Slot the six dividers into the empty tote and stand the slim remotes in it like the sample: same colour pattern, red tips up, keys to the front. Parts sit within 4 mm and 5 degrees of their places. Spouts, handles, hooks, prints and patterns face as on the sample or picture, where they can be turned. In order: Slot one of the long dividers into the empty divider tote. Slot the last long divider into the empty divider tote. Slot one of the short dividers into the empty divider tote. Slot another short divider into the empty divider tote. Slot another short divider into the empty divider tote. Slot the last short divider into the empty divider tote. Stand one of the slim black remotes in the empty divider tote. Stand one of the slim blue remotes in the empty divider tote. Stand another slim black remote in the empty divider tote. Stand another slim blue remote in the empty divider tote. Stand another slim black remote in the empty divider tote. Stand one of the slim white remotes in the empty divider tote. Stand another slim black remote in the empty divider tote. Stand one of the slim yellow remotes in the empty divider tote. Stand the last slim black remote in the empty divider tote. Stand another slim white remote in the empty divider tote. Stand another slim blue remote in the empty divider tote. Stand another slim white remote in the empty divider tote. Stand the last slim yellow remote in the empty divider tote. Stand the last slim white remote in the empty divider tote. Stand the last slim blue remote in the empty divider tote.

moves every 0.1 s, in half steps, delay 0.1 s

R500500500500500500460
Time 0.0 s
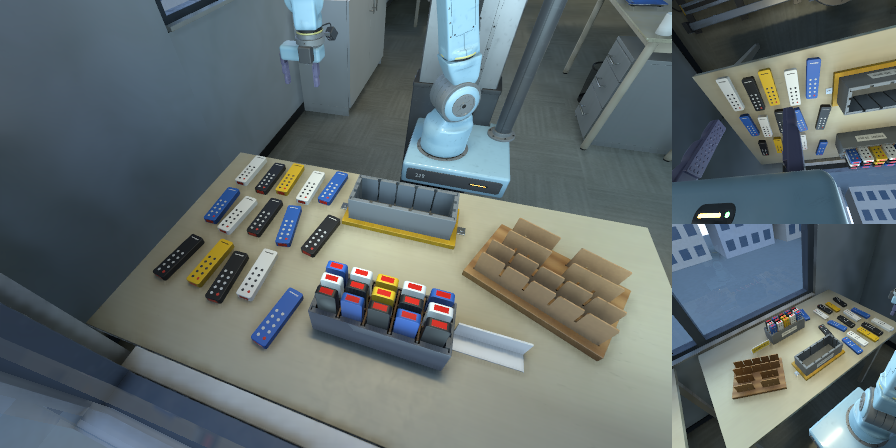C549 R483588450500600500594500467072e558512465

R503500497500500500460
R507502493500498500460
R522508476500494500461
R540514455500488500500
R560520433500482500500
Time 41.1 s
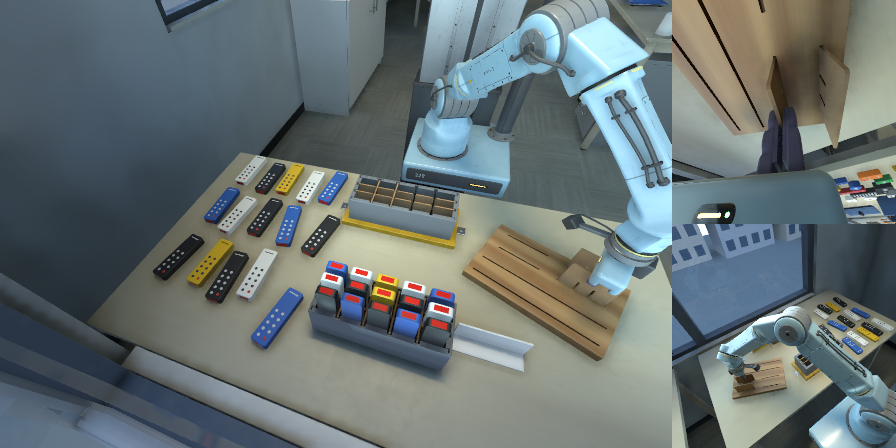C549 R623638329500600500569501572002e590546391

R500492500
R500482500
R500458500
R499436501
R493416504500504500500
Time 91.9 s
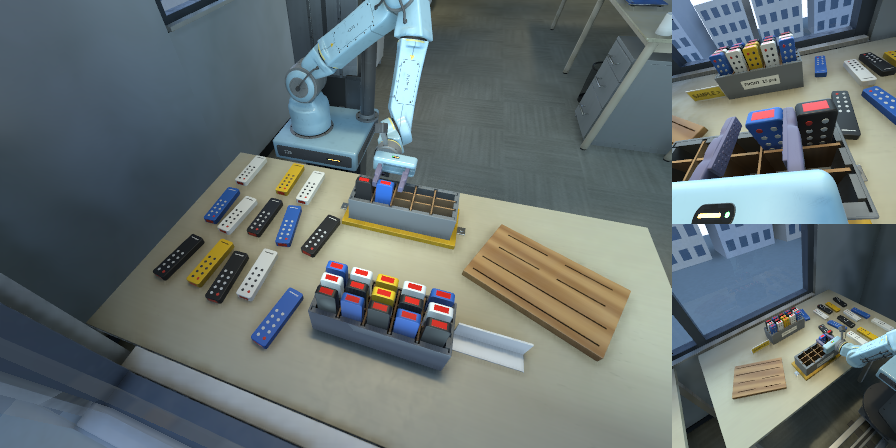C549 R519620388467510406406498533051e541546477

R496456501506498494500
R489472497513498487500
R480496491523496478500
R473514484530496471500
R466522480536496465500
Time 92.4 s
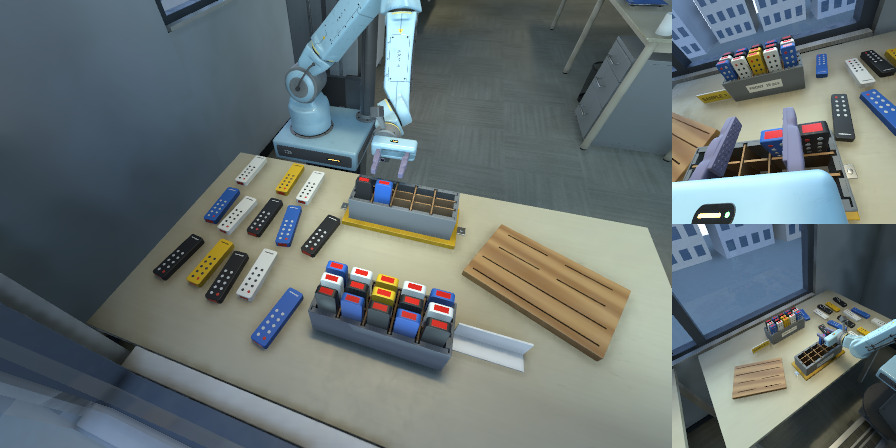C549 R517612387470522407405504531051e529533480

R463526480536496462500
R461526480539498462500
R461526480539498465500
R459526478539500465500
R456526478540500467500
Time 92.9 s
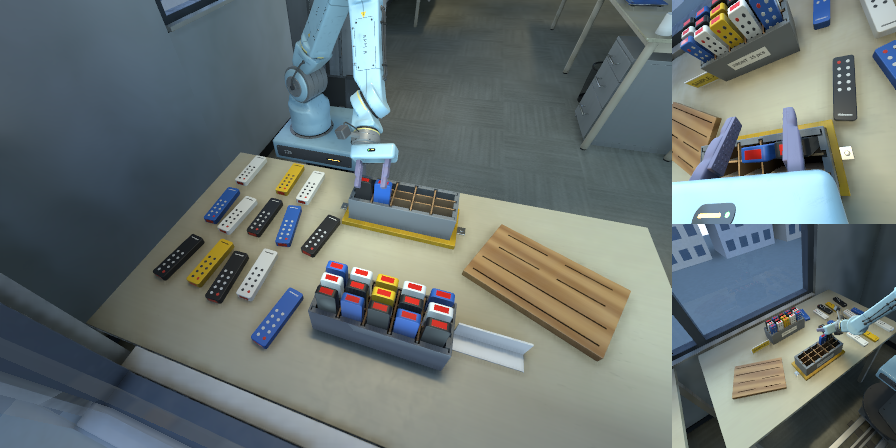C549 R507619382486559421409524533051e506524471

R458526480540500472500
R455526480541500474500
R455526480541500476500e475518454
R452524480543500481500e484526449
R455526482544498485500
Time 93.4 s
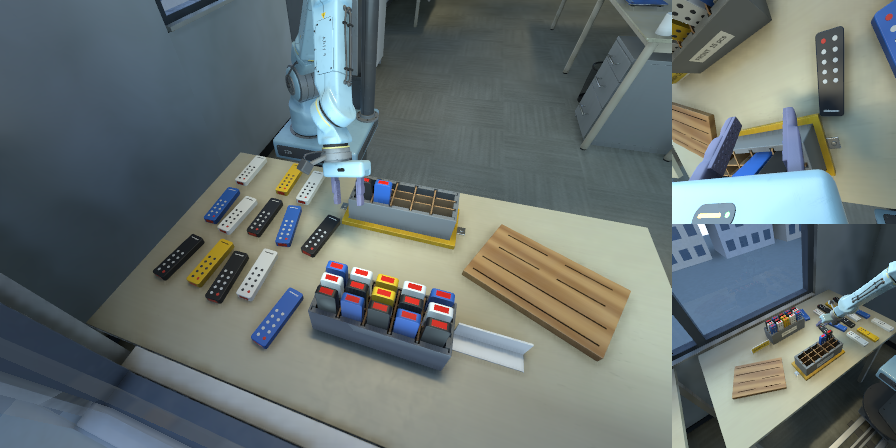C549 R495626376505585448417532545051e494525460

R454526481544498488500
R454524481544496491500
R451522481544494493500
R451524481544494499500
R454522484540494503500
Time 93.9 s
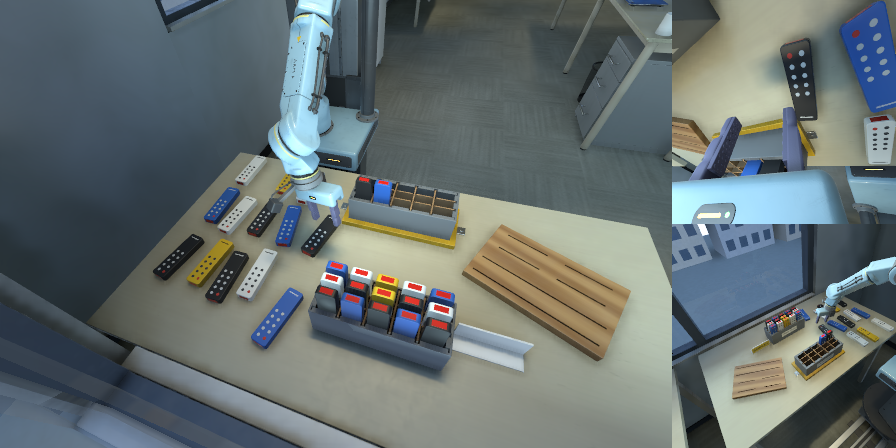C549 R482632370515598487418520554051e489536442

R458524485535492505500
R466528488527492505500
R479538493517496503500
R489542497510498502500
R494530500504498501500
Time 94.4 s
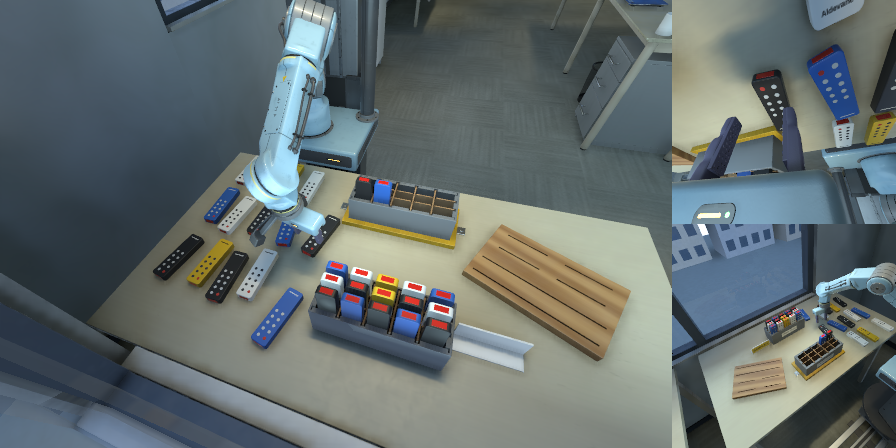C549 R472640366512598516415502553051e484552428

R499516499
hold
R500502500
hold
hold
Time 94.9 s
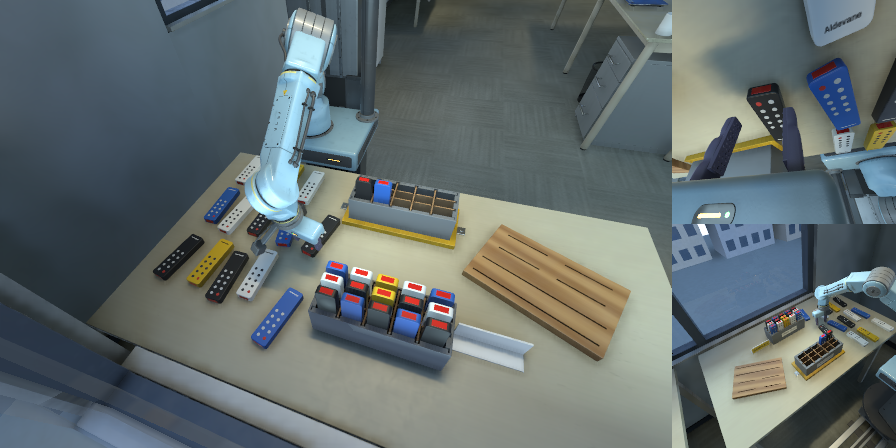C549 R471644366511598518415500552051e484555425

hold
R500502500
R500508500
R500518503
R500528503
R503532500
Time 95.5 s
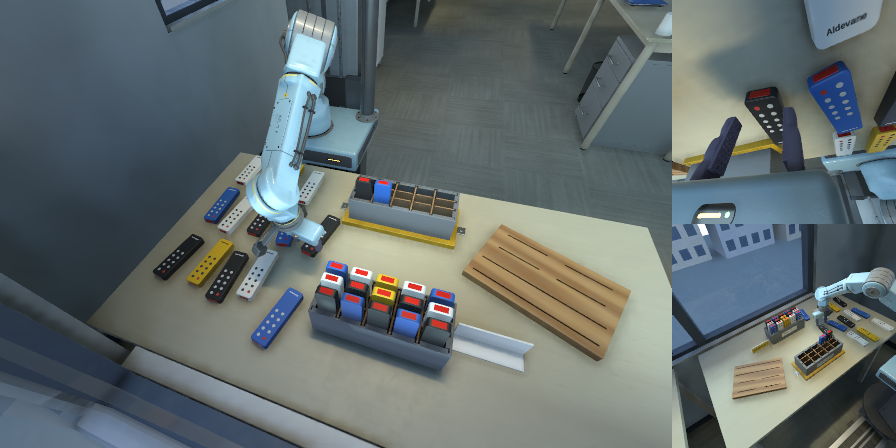C549 R471647367511598517415500552051e484555425

R504532496
R504522496
R501510499500502500460
R501502501500502500460
R500500500500500500460
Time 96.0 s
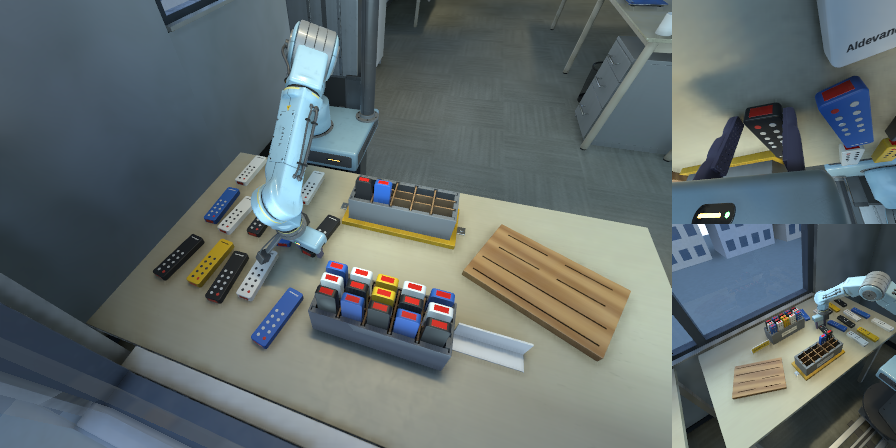C549 R472652366511598518415500553043e485559423

R500498500500500500460
hold
hold
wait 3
R500496500
R500488500
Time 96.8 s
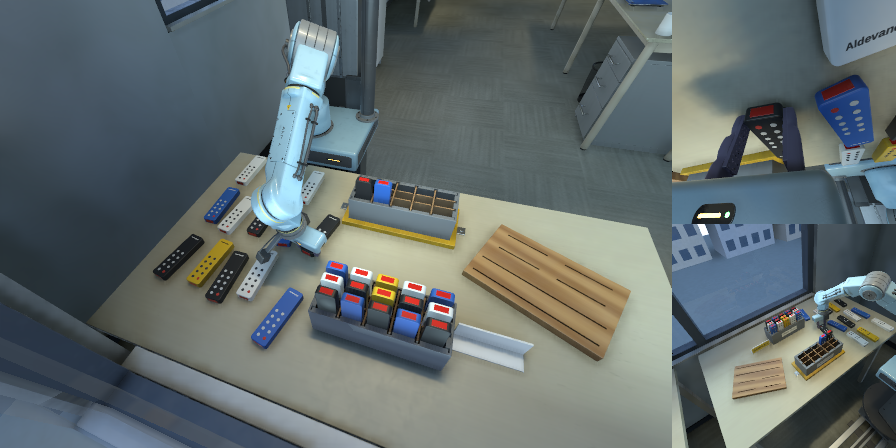C549 R472652366511598518415500553039e485559423

R501466501
R501446504
R500424506
R500410506
R506400509497498497500
